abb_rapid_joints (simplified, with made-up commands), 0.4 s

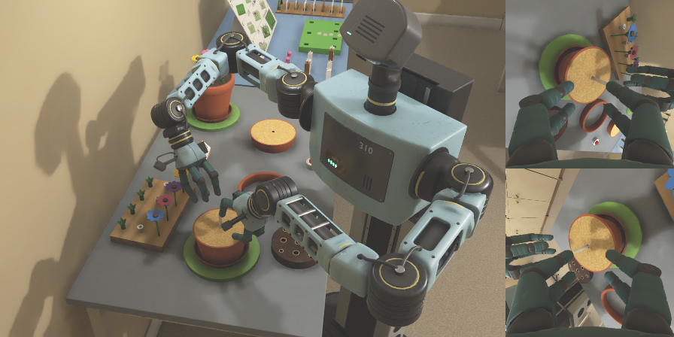R joints 80 100 -87 125 -56 70 -73, 336 -271 164, -1 61 -79, 1 -79 -61, 43, tips 18 -30 131, 19 30 131, -19 31 131, -19 -30 131. L joints 85 18 -92 115 -101 52 10, 336 -148 164, 1 -61 -79, 1 -79 61, 43, tips 19 30 131, 19 -29 131, -19 -30 131, -19 30 131. Torso joints 680. Base. Camera 869 561 1038, -50 -60 -63, -77 63 0
T_ROB_R: MoveAbsJ [80.4,99.6,-86.7,125.4,-56.2,70.3,-73.0], v10, fine, tool0;
T_ROB_R: g_MoveTo 43.4;
T_ROB_R: Set_thumb [18.3,-30.0,130.7];
T_ROB_R: Set_index [18.6,29.6,130.8];
T_ROB_R: Set_middle [-18.6,30.5,131.4];
T_ROB_R: Set_ring [-18.6,-29.9,131.2];
T_ROB_L: MoveAbsJ [85.5,18.2,-91.6,114.8,-101.3,51.5,9.8], v10, fine, tool0;
T_ROB_L: g_MoveTo 43.3;
T_ROB_L: Set_thumb [18.6,30.0,131.0];
T_ROB_L: Set_index [18.6,-29.5,131.2];
T_ROB_L: Set_middle [-18.6,-30.1,131.2];
T_ROB_L: Set_ring [-18.6,29.6,130.7];
Set_torso [679.9];
Set_base [0.0,0.0,0.0];

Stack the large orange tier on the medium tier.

T_ROB_R: MoveAbsJ [80.4,100.3,-86.8,125.6,-56.0,70.3,-73.6], v10, fine, tool0;
T_ROB_R: g_MoveTo 43.7;
T_ROB_R: Set_thumb [18.3,-30.1,130.7];
T_ROB_R: Set_index [18.6,29.3,130.7];
T_ROB_R: Set_middle [-18.6,29.9,131.0];
T_ROB_R: Set_ring [-18.6,-30.1,131.2];
T_ROB_L: MoveAbsJ [85.6,17.7,-91.6,114.8,-101.6,51.7,10.5], v10, fine, tool0;
T_ROB_L: g_MoveTo 43.7;
T_ROB_L: Set_thumb [18.6,30.1,131.0];
T_ROB_L: Set_index [18.6,-29.2,130.9];
T_ROB_L: Set_middle [-18.6,-29.3,131.4];
T_ROB_L: Set_ring [-18.6,29.8,130.7];
Set_base [-6.0,-4.6,-0.5];
